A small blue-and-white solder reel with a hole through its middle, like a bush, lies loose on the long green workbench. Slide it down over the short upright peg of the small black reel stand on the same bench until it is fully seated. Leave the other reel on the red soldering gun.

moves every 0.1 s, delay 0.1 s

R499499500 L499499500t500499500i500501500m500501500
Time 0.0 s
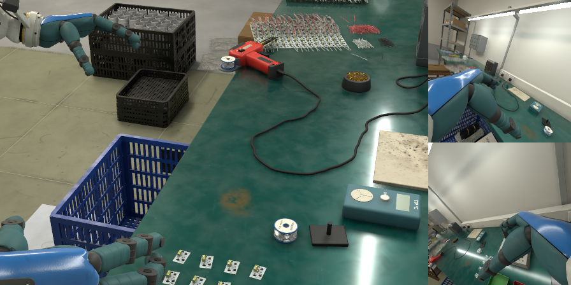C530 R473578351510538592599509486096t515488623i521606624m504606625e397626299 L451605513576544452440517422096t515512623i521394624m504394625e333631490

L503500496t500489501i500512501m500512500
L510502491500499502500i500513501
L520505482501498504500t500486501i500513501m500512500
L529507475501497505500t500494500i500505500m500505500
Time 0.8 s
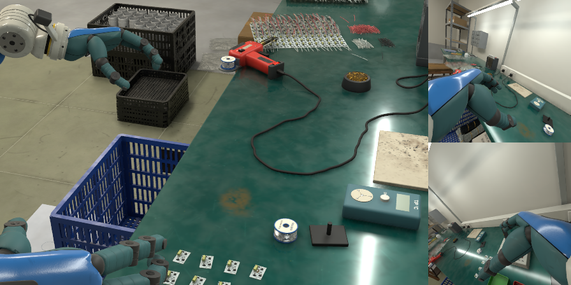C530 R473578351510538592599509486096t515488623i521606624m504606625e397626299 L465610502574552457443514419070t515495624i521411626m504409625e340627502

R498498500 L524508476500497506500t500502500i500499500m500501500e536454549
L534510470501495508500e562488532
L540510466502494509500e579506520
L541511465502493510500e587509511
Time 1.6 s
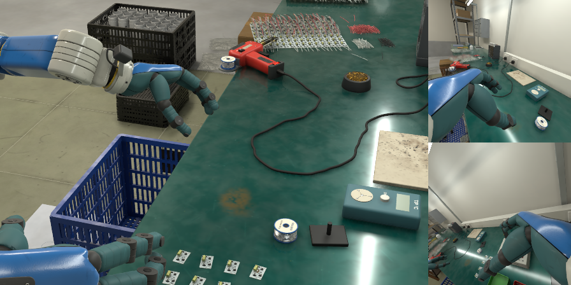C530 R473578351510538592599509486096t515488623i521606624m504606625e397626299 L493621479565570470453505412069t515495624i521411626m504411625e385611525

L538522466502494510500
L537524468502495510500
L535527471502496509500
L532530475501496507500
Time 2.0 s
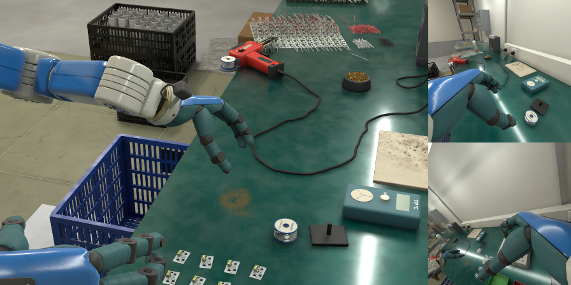C530 R473578351510538592599509486096t515488623i521606624m504606625e397626299 L508631467557579477460502408069t515495624i521411626m504411625e412616514

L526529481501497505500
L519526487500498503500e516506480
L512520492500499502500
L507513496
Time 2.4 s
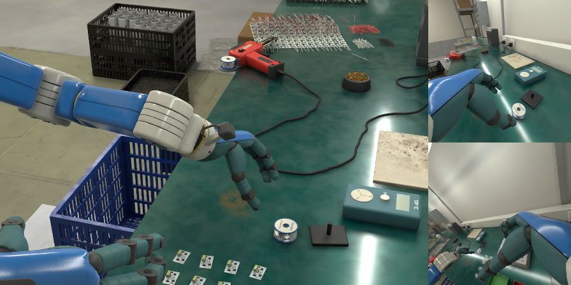C530 R473578351510538592599509486096t515488623i521606624m504606625e397626299 L519643460552583480464500407069t515495624i521411626m504411625e423621502

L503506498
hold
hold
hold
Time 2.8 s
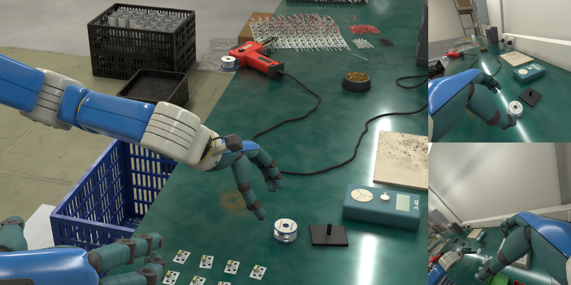C530 R473578351510538592599509486096t515488623i521606624m504606625e397626299 L520646459552583480464500407069t515495624i521411626m504411625e424622500

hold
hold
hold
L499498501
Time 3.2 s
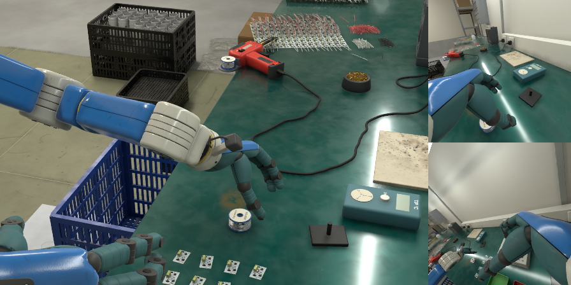C530 R473578351510538592599509486096t515488623i521606624m504606625e397626299 L520646459552583480464500407069t515495624i521411626m504411625e424622500

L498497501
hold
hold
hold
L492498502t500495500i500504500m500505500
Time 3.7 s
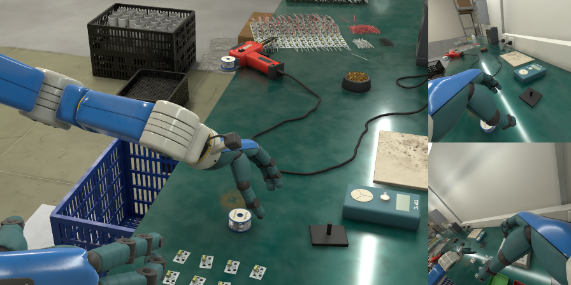C530 R473578351510538592599509486096t515488623i521606624m504606625e397626299 L520645460552583480464500407069t515495624i521411626m504411625e424622500

L482499506
L471499511t500496500
L464499513t500497500m500501500
L465499512t500490500i500506500m500503500e476498520
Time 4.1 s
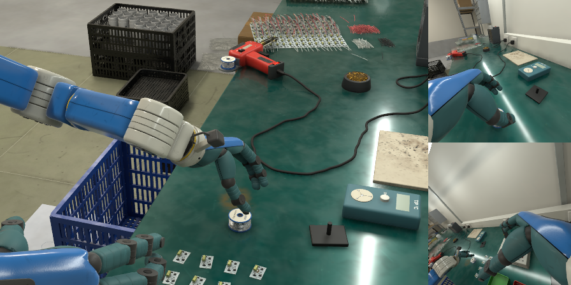C530 R473578351510538592599509486096t515488623i521606624m504606625e397626299 L512645462552583480464500407061t515491624i521415626m504415625e419622504

L471499510t500497500i500502500m500501500
L481499507t500502500i500500499
L489499504i500497500m500499500
Li500498500
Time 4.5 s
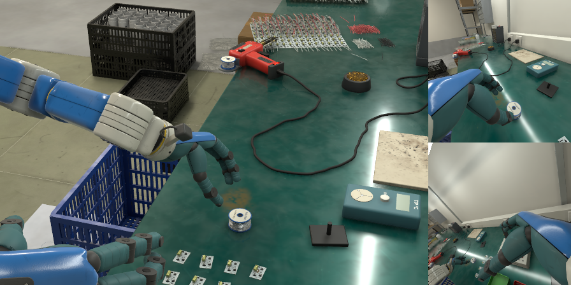C530 R473578351510538592599509486096t515488623i521606624m504606625e397626299 L502646466552583480464500407056t515488625i521417625m504417625e411622510

hold
L499499500
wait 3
L505505497t500497500i500501500m500501500
L510513494t500492500i500505500m500503500
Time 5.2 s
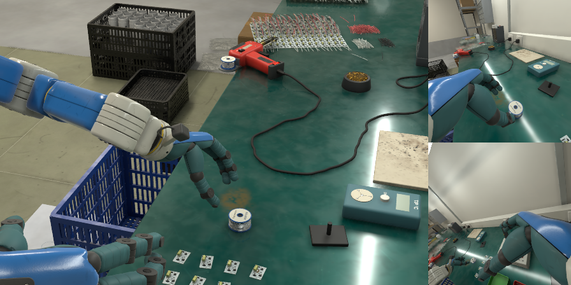C530 R473578351510538592599509486096t515488623i521606624m504606625e397626299 L501646466552583480464500407060t515490625i521415626m504416625e410622511

L514520493t500497500i500502500m500501500
L514523493t500492499i500506499m500504499
L511520495t500503500i500499500m499500500
L507515496m500499500e504503493
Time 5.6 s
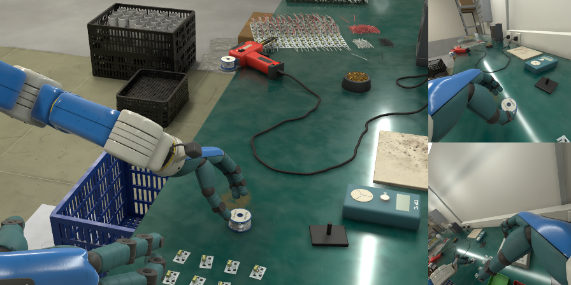C530 R473578351510538592599509486096t515488623i521606624m504606625e397626299 L506653464552583480464500407052t515485624i521419625m504418625e412625507

L503509498m500498500
L501504499
hold
hold
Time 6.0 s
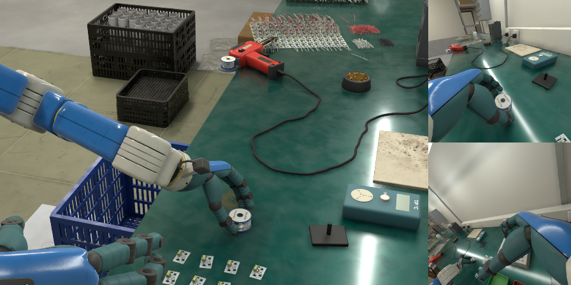C530 R473578351510538592599509486096t515488623i521606624m504606625e397626299 L509658463552583480464500407055t515488625i521418626m504417625e413626505

Lt500495500i500505500m500505500
L499499500
Lt500495500i500505500
Lt500496500i500505500m500505500
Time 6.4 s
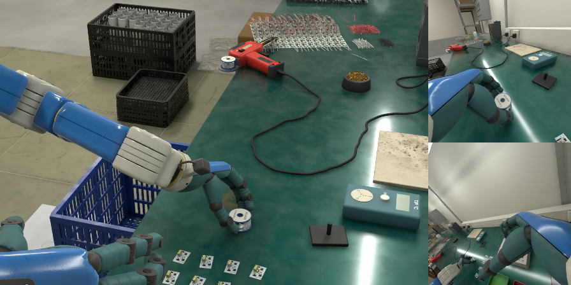C530 R473578351510538592599509486096t515488623i521606624m504606625e397626299 L509658463552583480464500407048t515485625i521422626m504421625e413626505

Lt500496500i500505500m500505500
Lt500496500i500506500
Lt500496500i500506500m500504500
Lt500496500i500506500m500504500
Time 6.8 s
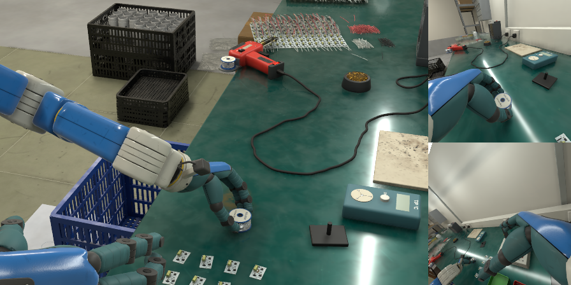C530 R473578351510538592599509486096t515488623i521606624m504606625e397626299 L509658463552583480464500407038t515480625i521428626m504426625e413626505

Lt500500499i500501500m500504501
Lm500505500
Lt500495499i500505499m500500499
Lt501487498i500509498m500501499
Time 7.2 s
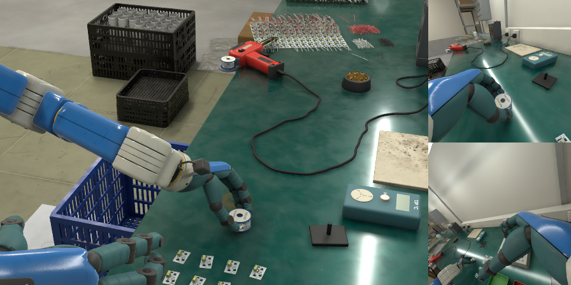C530 R473578351510538592599509486096t515488623i521606624m504606625e397626299 L509658463552583480464500407037t515481624i521429626m504430626e413626505

Lt501481496i500512497m500502498
Lm500504499
Lm500505499
Li499512497
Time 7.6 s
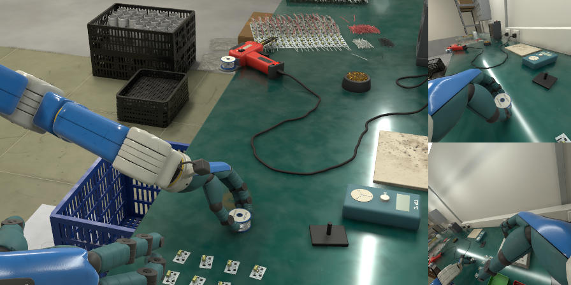C530 R473578351510538592599509486096t515488623i521606624m504606625e397626299 L509658463552583480464500407034t515478624i522430626m504429625e413626505

Lt502483497
hold
Li499513497
Lt502482496
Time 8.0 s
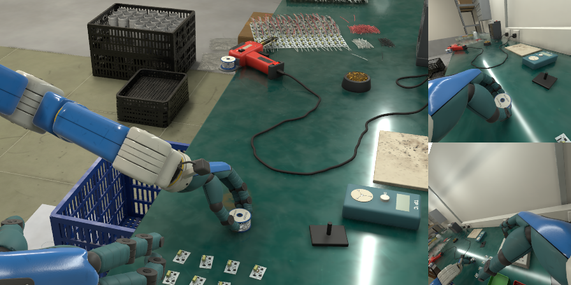C530 R473578351510538592599509486096t515488623i521606624m504606625e397626299 L509658463552583480464500407033t515478624i522430626m504430625e413626505

L500495500m500505498
L500489499500499499500
L503479499499499497500
L507470498498498493500
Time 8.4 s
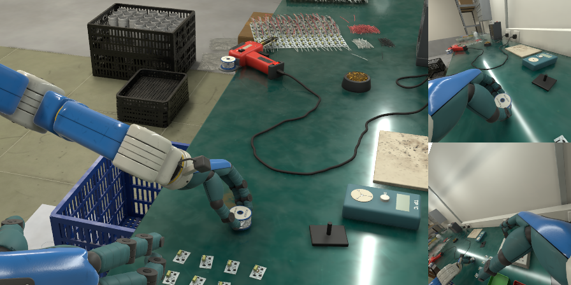C530 R473578351510538592599509486096t515488623i521606624m504606625e397626299 L509656463553583480465500406033t515478624i521430626m504430625e413626505

L515467497497497488500e509497497
L525472495495495485500e512500491
L533483494494495484500e513504486
L536496493494495484500e512509480
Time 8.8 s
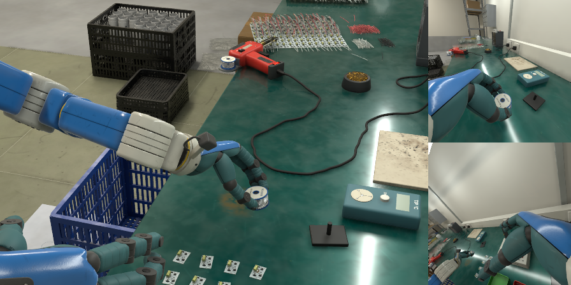C530 R473578351510538592599509486096t515488623i521606624m504606625e397626299 L517645461566572479469501405033t515478624i521430626m504430625e416625503

L532507494496496486500e509510480
L525512495497497489500e507508482
L517511496498499493500t503481496
L510508498
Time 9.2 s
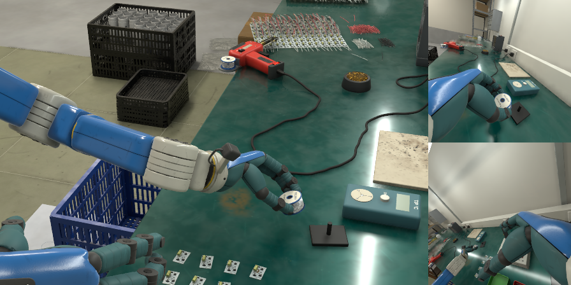C530 R473578351510538592599509486096t515488623i521606624m504606625e397626299 L530647459579558479474500403033t515478624i521430626m504430625e420628496

L504503499500500499500
hold
hold
hold
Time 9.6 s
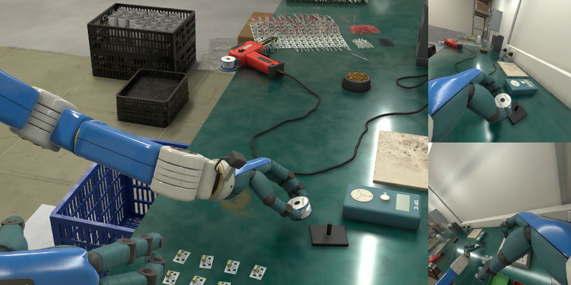C530 R473578351510538592599509486096t515488623i521606624m504606625e397626299 L532649459579557479474500403033t516478624i521430626m504430625e421629494

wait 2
L503499499
L507499498500500499500
L512500497
L515500496
L516501496500500499500
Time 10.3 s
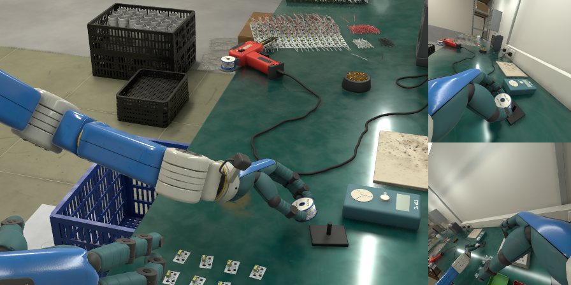C530 R473578351510538592599509486096t515488623i521606624m504606625e397626299 L535649458580557479474501403033t516478624i521430626m504430625e423629492

L516501496
L513502497
L510500497
L506501498
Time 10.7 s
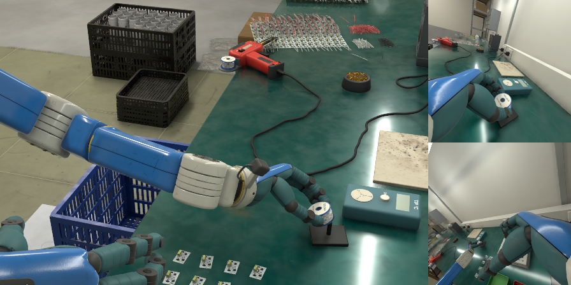C530 R473578351510538592599509486096t515488623i521606624m504606625e397626299 L542650457580556479474501403033t516478624i521430626m504430625e427628488

L504500498
L502500499
L501500499
L501500500
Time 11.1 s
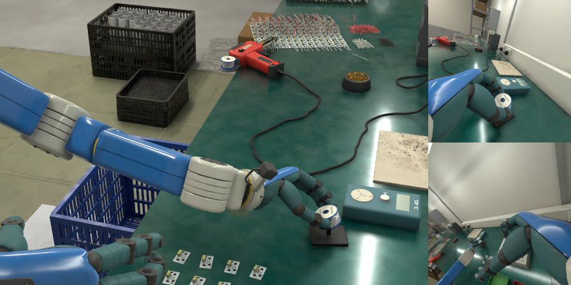C530 R473578351510538592599509486096t515488623i521606624m504606625e397626299 L544651456580556479474501403033t516478624i521430626m504430625e429628486

L501500500
L502499500501500505500e508494499
L503498499503500511500
L503498499504500515500
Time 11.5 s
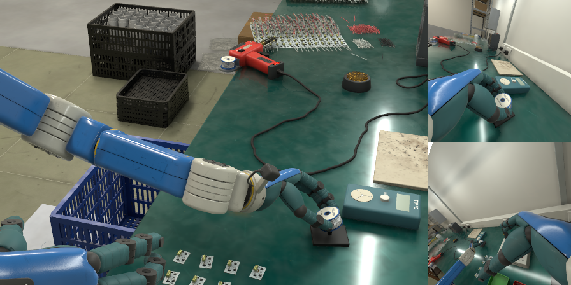C530 R473578351510538592599509486096t515488623i521606624m504606625e397626299 L545652456579558479474501403033t516478624i521430626m504430625e430627485

L503498499504500516500
L502499499504500516500t501482496i499514496
L502500499504500515500
L502503499504500512500
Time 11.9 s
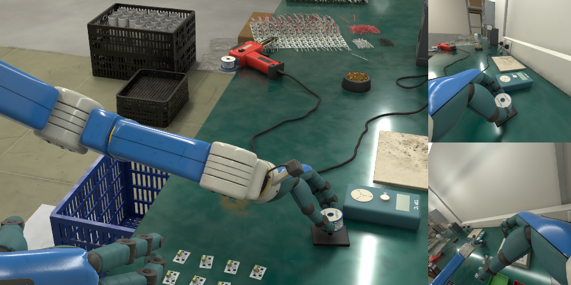C530 R473578351510538592599509486096t515488623i521606624m504606625e397626299 L546653456565574483474500403033t516478624i521430626m504430625e436623483

L501505499503500509500
L500506500
L499505500500500502500
L499503500
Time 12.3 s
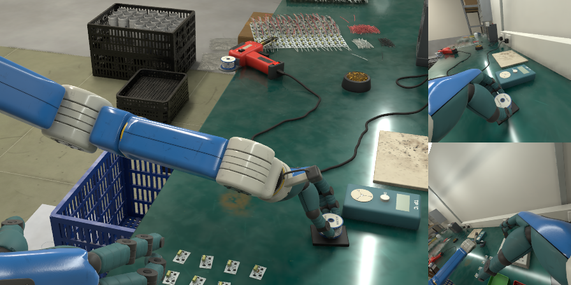C530 R473578351510538592599509486096t515488623i521606624m504606625e397626299 L546655455555583486474500403033t515479624i521431626m504430625e440620479

hold
hold
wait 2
L499503500t501477494i499516495m501506498
L499508501t502466488i499523492m501510497
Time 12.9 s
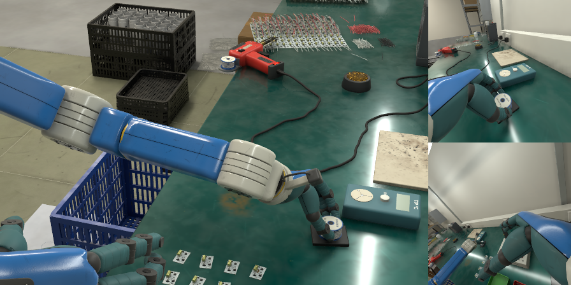C530 R473578351510538592599509486096t515488623i521606624m504606625e397626299 L546656455554583486474500403033t515478624i521431626m504430624e440620479

L499512501t503464487i499524491
L499517501t503464487i499525491m500511497
L499521501t502464487e500502497
L499523500
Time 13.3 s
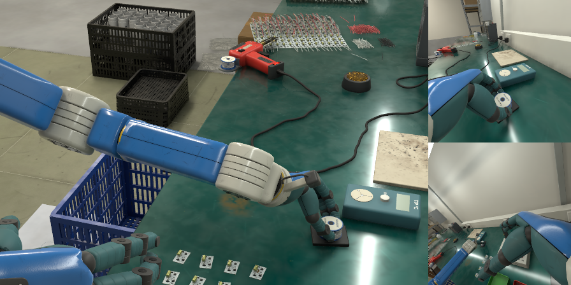C530 R472577351510538592599508486096t515488623i521606624m504606625e397626299 L546657455556582486474501403032t516478624i521431625m505430624e440621478

L499524501
L500522501
L500517501
L500511501
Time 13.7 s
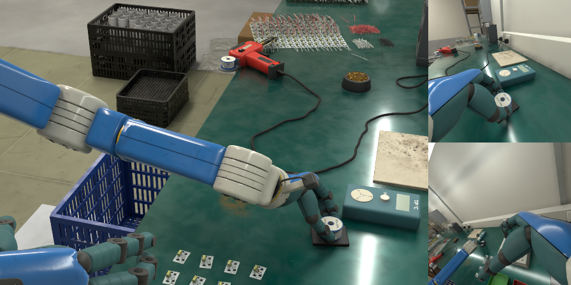C530 R471577350510538592599508486096t515488623i521606624m504606625e397626299 L546657455557581486474502404032t517478624i521431625m505431623e440620478

L500505501
L499500501
L499497501
L499495501
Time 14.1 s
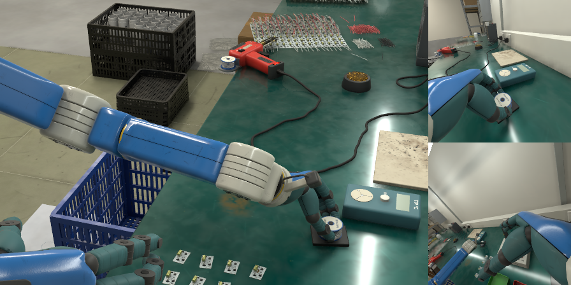C530 R473578351510538592599509486096t515488623i521606624m504606625e397626299 L546657455555582486474501403032t516478624i520431625m504430624e440620479

L499495501500500500500t503464487
L499495500
hold
hold
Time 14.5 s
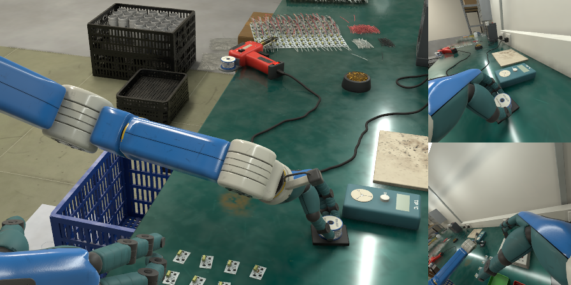C530 R473578351510538592599509486096t515488623i521606624m504606625e397626299 L546656456554583486474500403032t515478624i520431625m504430625e440620479

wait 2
L499499501
L499500501t504472491i500519494m501509497
Lt501490498i500507499m500503499
L498499500t500501500i500499500m500499500
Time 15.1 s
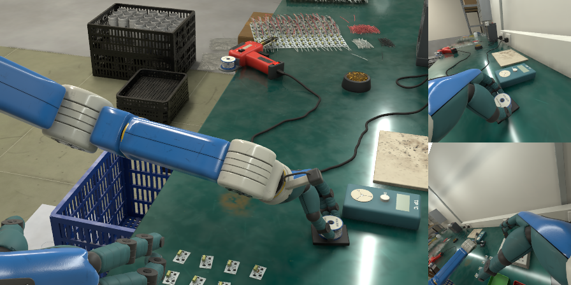C530 R473578351510538592599509486096t515488623i521606624m504606625e397626299 L546656456554583486474500403032t515478624i520431625m504430625e440620479

Lt500503500i499497500m500497500
Lt500504500i499495500m500495500
Lt500506500i500493500m500492500
L499499500t500504500m500495501
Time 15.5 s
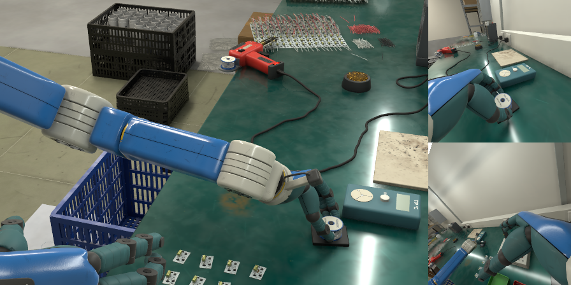C530 R473578351510538592599509486096t515488623i521606624m504606625e397626299 L546656456554583486474500403039t515481624i520427626m504427625e440620479

Lt500501500i501498500m500498501
L499498500m501501500
L497493500
L495486501t500505500i501495500m500495500
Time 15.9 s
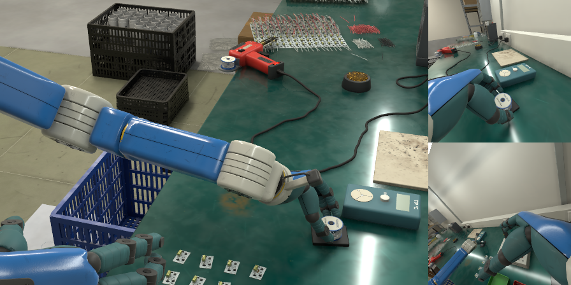C530 R473578351510538592599509486096t515488623i521606624m504606625e397626299 L546657456554583486474500403046t515484624i521423626m504423626e440620479

L490477503t500512500i500488500m500488500
L485469504m500488500e498495515
L480462505e496494519
L477459506e496493519
